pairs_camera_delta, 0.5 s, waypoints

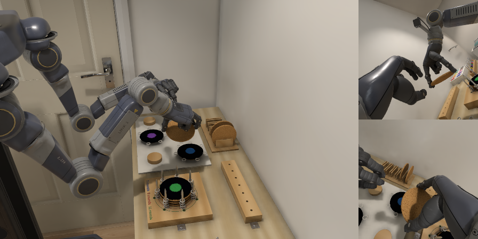R 2 24 1008, -3 63 78, 98 -14 14, 93, tips 15 -8 124, 24 98 127, 6 101 126, -10 41 59, -21 41 53. L -28 -55 1080, 55 75 -37, -13 51 85, 30, tips 15 -24 125, 23 -69 125, 7 -70 125, -10 -40 65, -22 -40 58. Base. Camera 704, -3 -86 -50

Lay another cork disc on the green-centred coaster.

R: position x=-9 y=+61 z=-68 rotation rx=-15.9 ry=+10.5 rz=+6.2 grip=-15 thumb thumb_x=+0 thumb_y=+9 thumb_z=+2 index index_x=+0 index_y=-1 index_z=+0 middle middle_x=+0 middle_y=-3 middle_z=+0 ring ring_x=+0 ring_y=+0 ring_z=+1 little little_x=+0 little_y=+0 little_z=+1 | L: position x=+14 y=+22 z=-2 rotation rx=+8.9 ry=-14.0 rz=+7.3 grip=+14 thumb thumb_x=+0 thumb_y=+7 thumb_z=+0 index index_x=+0 index_y=-7 index_z=+0 middle middle_x=-1 middle_y=-7 middle_z=+0 ring ring_x=+0 ring_y=+0 ring_z=+1 little little_x=+1 little_y=+0 little_z=+1 | base forward=+0 left=+0 turn_left=+0.0
